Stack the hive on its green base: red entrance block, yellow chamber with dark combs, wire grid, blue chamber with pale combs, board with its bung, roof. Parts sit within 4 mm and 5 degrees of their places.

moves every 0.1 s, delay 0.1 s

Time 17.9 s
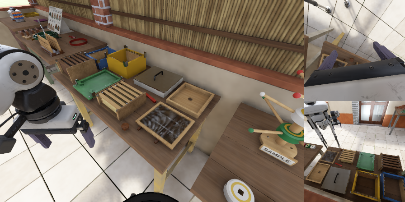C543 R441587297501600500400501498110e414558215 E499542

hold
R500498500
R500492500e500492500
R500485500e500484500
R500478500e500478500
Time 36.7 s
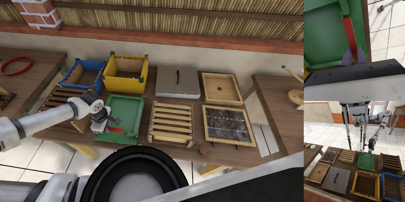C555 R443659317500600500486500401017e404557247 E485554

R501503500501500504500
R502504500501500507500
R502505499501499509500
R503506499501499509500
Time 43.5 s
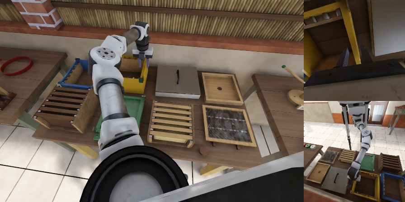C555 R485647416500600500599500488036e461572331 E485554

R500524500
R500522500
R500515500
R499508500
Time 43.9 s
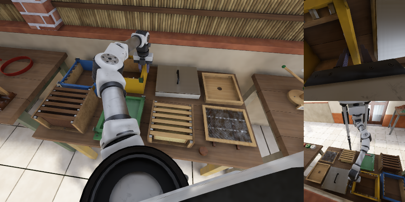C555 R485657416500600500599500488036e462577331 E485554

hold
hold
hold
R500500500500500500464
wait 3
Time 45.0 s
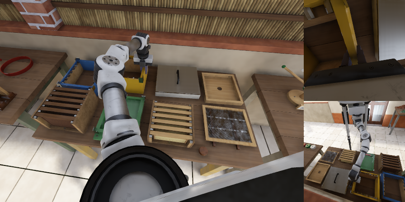C555 R485658416500600500599500488016e462578331 E485554

R500497500
R500493500
R500487500
R500481500
R499482500
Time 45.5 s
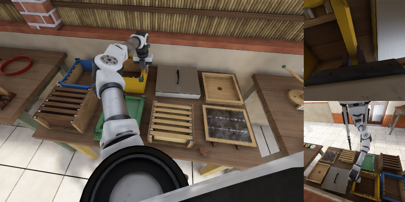C555 R485656416503600499599497488016e461577331 E485554

R498484501
R499489501
R499493501501500505500
hold
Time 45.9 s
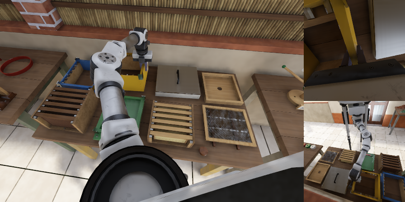C555 R485652416503600499599497489016e460574330 E485554

R499496500501500505500
R499496500501501506500
hold
hold
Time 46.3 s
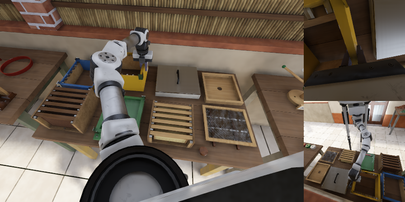C555 R485652416501600500599499488016e461574330 E485554

R499488499
R499478499
R499461500
R499451498
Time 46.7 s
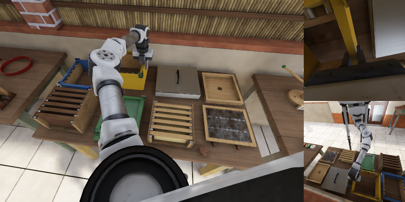C555 R485645416501600500599499488016e460570330 E485554

R495447489501505505500
R491453477501510505500
R487466466500515504500
R486479460500517503500
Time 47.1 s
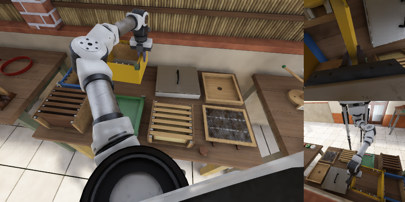C555 R482627408499600501597501475016e450557323 E485554

R485488457500519503500
R484491456500519504500
R484491456500519504500
R485490457501519504500
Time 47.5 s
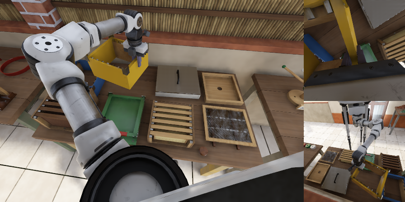C555 R477624393499600500588500453016e438552314 E485554

R485490457501519503500
R485491457501519503500e470494463
R485491457501518503500e469503463
R485491458502518503500e473500462
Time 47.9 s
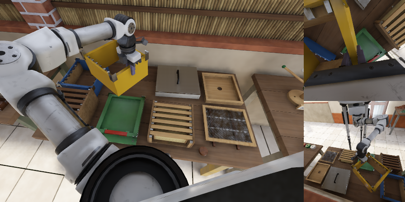C555 R470621373499600500569500428016e423549296 E485554

R485491458502519503500e476495459
R486492458502519503500e479491457
R486495458502519502500e481492456
R486499458502518502500e482496456
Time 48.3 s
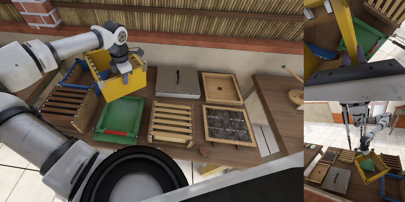C555 R464619355498600499546500411016e414548281 E485554

R486506458502518502500e482502455
R486513459502518502500e483506455
R486518459502519501500e485508454
R486519459503518501500e487507451
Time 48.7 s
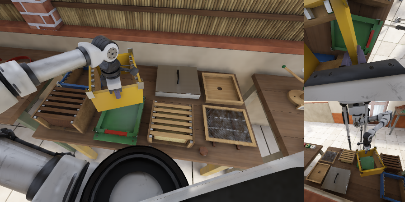C555 R458625337498600499519499402016e408551264 E485554

R485518459503518502500e489509450
R486518459503517501500e492509449
R488518463503515501500e494511452
R490518470503513500500e497510459
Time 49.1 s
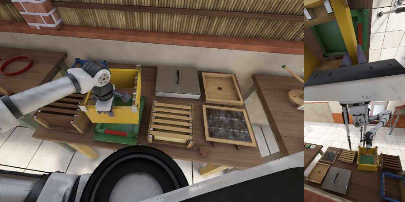C555 R452634320497600499493499400016e405555247 E485554

R494514483503508500500e498508473
R498508494e499505485
R500502501e499503490
Re500502489
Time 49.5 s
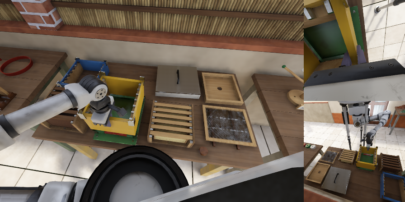C555 R450639315496600499486498401016e404557242 E485554

Re500501489
Re500500489
Re499501490
Re500501489
Re500500489
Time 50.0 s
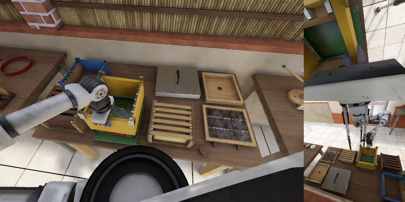C555 R450639315496600499486498401016e404557243 E485554

Re500500489
Re500500489
Re500500489
R501496501e499500490
R502494501503500500500e500498494
R503493502501500501500e500496499
R503497503e499498500
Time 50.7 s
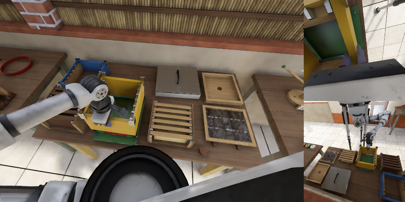C555 R451638316496600497486496401016e404556244 E485554

R502501502504500499500e500502496
R502502501e499503491
R502501500e499503490
R501501503e500504496
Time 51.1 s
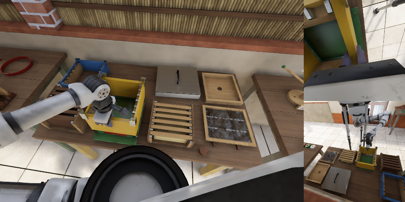C555 R452641316496600497486497401016e404558245 E485554

R500502505504501500500e499502496
R499503503505501499500e500505493
R500503500507500499500
R501501500
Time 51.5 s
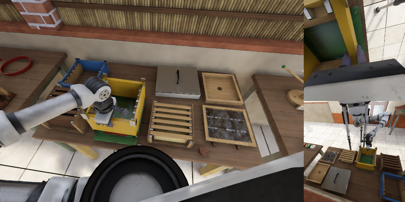C555 R451643316496600498486498401016e404558246 E485554

R503499500505499498500
R501499500505499497500
R499500500506500496500
R498501500506500496500
